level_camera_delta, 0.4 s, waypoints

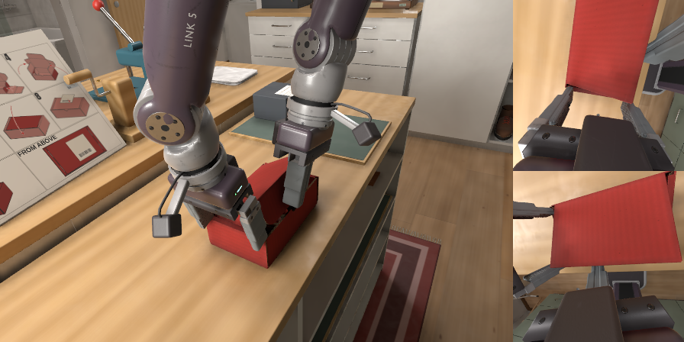R 35 317 419, -20 97 -14, 51 23 83, 0. L -64 336 379, 15 96 23, 84 0 -54, 90. Base. Camera 407, -4 53 84, 100 7 0

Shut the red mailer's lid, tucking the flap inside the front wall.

R496507501501500502501 L501513500499501501499 B500500500
